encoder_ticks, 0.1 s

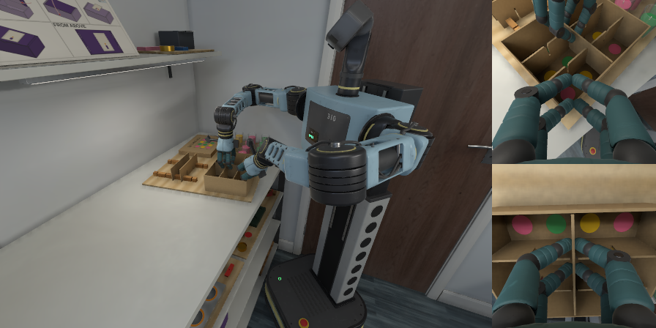R joints 79 73 -86 127 -96 88 -1, 376 -266 75, -1 -1 -100, -57 -82 2, 0, tips 19 -8 130, 19 6 131, -19 7 130, -19 -7 130. L joints 97 22 -109 123 -122 33 -50, 337 -131 105, 13 -70 -71, -98 -18 0, 0, tips 19 4 130, 19 -9 131, -19 -7 130, -19 7 130. Torso joints 703. Base. Camera 597 577 555, -30 -82 -48, -94 34 1
2950,2883,1075,3496,956,3051,2036,0,19,-8,130,19,6,131,-19,7,130,-19,-7,130,3149,2299,807,3452,658,2423,1479,0,19,4,130,19,-9,131,-19,-7,130,-19,7,130,703,0,0,2048

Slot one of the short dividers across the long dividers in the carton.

2942,2884,1070,3495,946,3041,2035,0,19,-9,130,19,7,131,-19,8,130,-19,-8,130,3147,2298,807,3450,656,2422,1479,0,19,2,129,19,-5,129,-19,-3,129,-19,3,129,703,0,0,2048
